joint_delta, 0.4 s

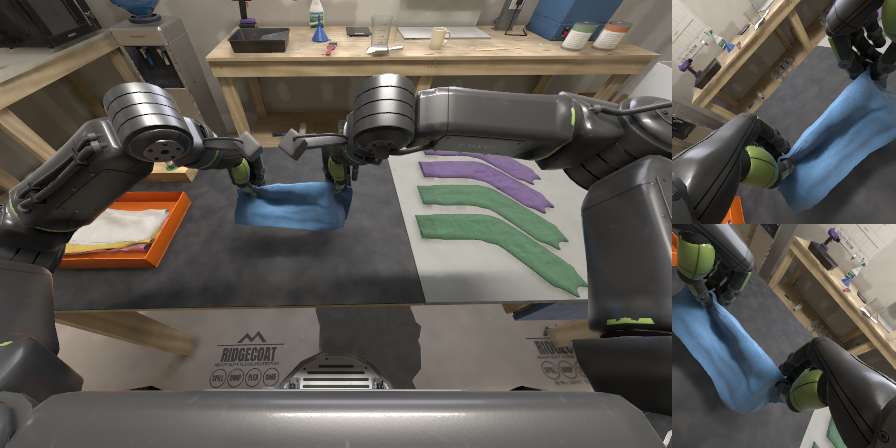R joints 99 27 -84 117 -113 83 -108, 438 1 178, 1 1 -100, 94 34 1, 0, tips 16 44 122, 22 55 126, 4 54 124, -13 50 122, -27 52 110. L joints 70 50 -49 127 62 -96 52, 441 170 170, 1 -1 -100, -98 21 -1, 0, tips 16 -41 123, 22 -55 126, 4 -52 125, -13 -47 122, -28 -50 109. Torso joints 354. Base. Head 0 52. Camera 98 1 495, 61 0 -79, 0 -100 0

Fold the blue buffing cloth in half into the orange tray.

R500498500499500501500501t502510496i499491497m500498499r500501500l500500500 L498503502500501502498500t501487495i499511496m501503498r500500500l500499500 B500510500 E500500
